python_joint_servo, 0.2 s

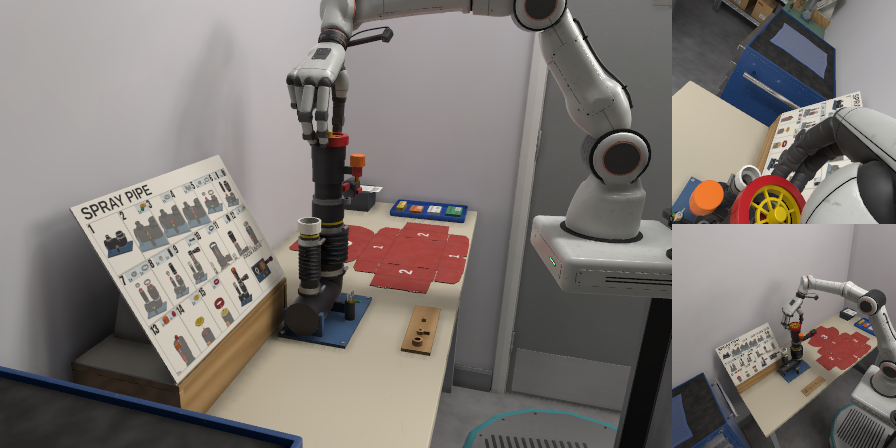R joints 6 27 70 9 94 -113, 680 71 408, -1 0 -100, 29 96 0, 76, tips 20 10 177, 34 108 178, 8 107 177, -14 58 82, -31 58 74. Torso joints 569. Base. Camera 526 1194 586, 11 -94 -32, -99 -12 1
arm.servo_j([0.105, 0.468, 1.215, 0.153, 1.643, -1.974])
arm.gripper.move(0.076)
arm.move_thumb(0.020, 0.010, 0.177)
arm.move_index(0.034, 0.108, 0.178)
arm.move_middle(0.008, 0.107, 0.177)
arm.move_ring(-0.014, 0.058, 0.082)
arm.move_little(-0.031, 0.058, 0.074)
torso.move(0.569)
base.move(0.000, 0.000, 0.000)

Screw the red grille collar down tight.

arm.servo_j([0.090, 0.317, 1.448, 0.264, 1.278, -1.581])
arm.gripper.move(0.061)
arm.move_thumb(0.025, 0.059, 0.169)
arm.move_index(0.032, 0.084, 0.173)
arm.move_middle(0.008, 0.085, 0.171)
arm.move_ring(-0.015, 0.059, 0.080)
arm.move_little(-0.030, 0.059, 0.073)
